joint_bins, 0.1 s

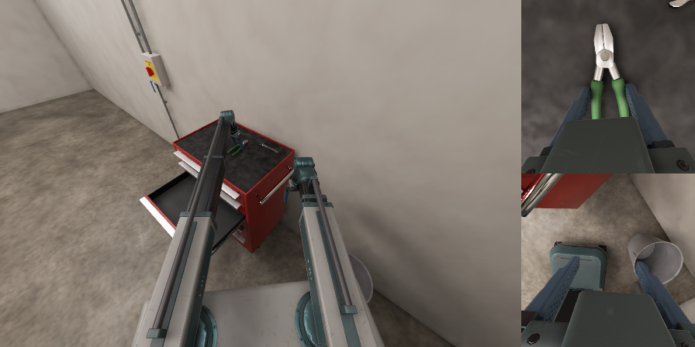R joints 6 13 46 0 -89 -6, 510 -217 971, 1 -1 -100, 0 -100 1, 80. L joints -5 226 237 8 -78 -36, 955 50 977, 18 -16 -97, -65 -76 0, 49. Torso joints 720. Camera 42 -8 1671, 69 -6 -73, -9 -100 0

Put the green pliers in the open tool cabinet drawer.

128 128 128 128 128 128 255 128 128 128 128 128 128 124 130
